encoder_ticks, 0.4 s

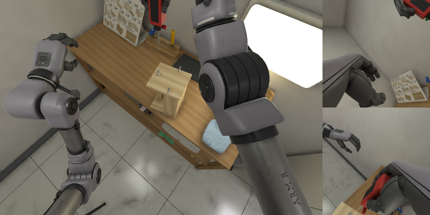R joints 94 -17 38 33 -106 -31, 653 15 1383, -10 4 -99, 40 91 0, 35, tips 16 21 124, 23 71 125, 5 71 125, -13 71 122, -36 83 110. L joints 23 9 131 6 -68 0, 580 293 1275, 74 4 -67, -67 9 -74, 36, tips 15 -21 124, 23 -72 125, 5 -73 125, -13 -72 122, -34 -74 110. Torso joints 543. Base. Head 0 66. Camera 219 0 1633, 41 0 -91, 0 -100 0
3117,1859,2478,2426,840,1700,35,16,21,124,23,71,125,5,71,125,-13,71,122,-36,83,110,2305,2149,3538,2117,1270,2050,36,15,-21,124,23,-72,125,5,-73,125,-13,-72,122,-34,-74,110,543,0,0,2048,2048,2798

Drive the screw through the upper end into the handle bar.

3125,1860,2469,2427,842,1699,21,21,68,103,21,44,116,5,55,119,-12,63,120,-36,83,110,2308,2149,3539,2117,1266,2050,36,15,-21,124,23,-72,125,5,-74,125,-13,-73,122,-33,-74,110,516,0,0,2048,2047,2798
